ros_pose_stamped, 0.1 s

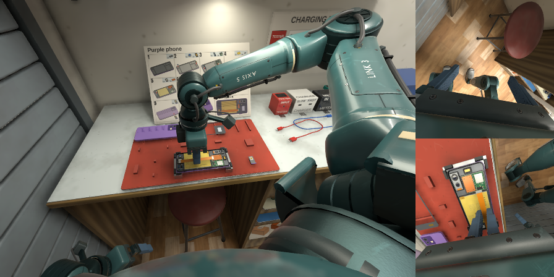R 379 -220 923, 0 0 -100, -88 47 0, 10. L 325 54 688, 10 -38 -92, 4 -92 38, 110. Base. Head -37 42. Camera 96 -50 1289, 60 -45 -67, -60 -80 0
right_pose: {position: {x: 0.3791, y: -0.2199, z: 0.9229}, orientation: {x: -0.514, y: 0.858, z: 0.002, w: 0.001}}
right_gripper: {position: 0.0105}
left_pose: {position: {x: 0.3246, y: 0.0535, z: 0.6884}, orientation: {x: 0.980, y: 0.028, z: 0.046, w: 0.193}}
left_gripper: {position: 0.1100}
base: {forward: 0.0000, left: 0.0000, turn_left: 0.000}
head: {pan: -0.640, tilt: 0.728}

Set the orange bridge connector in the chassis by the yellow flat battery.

right_pose: {position: {x: 0.3768, y: -0.2205, z: 0.9191}, orientation: {x: -0.514, y: 0.858, z: 0.001, w: -0.002}}
right_gripper: {position: 0.0086}
left_pose: {position: {x: 0.3249, y: 0.0537, z: 0.6886}, orientation: {x: 0.980, y: 0.028, z: 0.046, w: 0.194}}
base: {forward: 0.0000, left: -0.0001, turn_left: 0.000}
head: {pan: -0.638, tilt: 0.728}
